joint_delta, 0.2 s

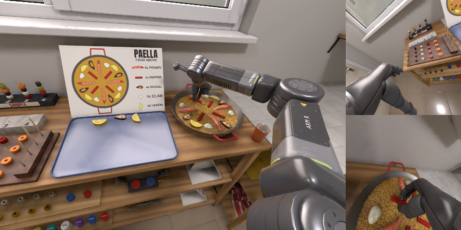R joints 114 70 -108 85 58 -83 87, 530 -566 71, 0 0 -100, 35 -94 0, 10, tips 15 33 124, 23 58 126, 6 59 125, -10 43 56, -22 42 50. L joints 76 76 -27 112 80 -98 28, 444 399 240, 0 0 -100, -100 0 0, 96, tips 15 12 123, 21 -106 124, 4 -106 125, -13 -107 122, -28 -104 102. Torso joints 188. Base. Head -39 34. Camera 140 -56 479, 55 -52 -65, -62 -78 10

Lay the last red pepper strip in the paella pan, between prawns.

R477503497500494522515490t501512496i499493497m500494497r500500500l500500500 B500500500 E501500
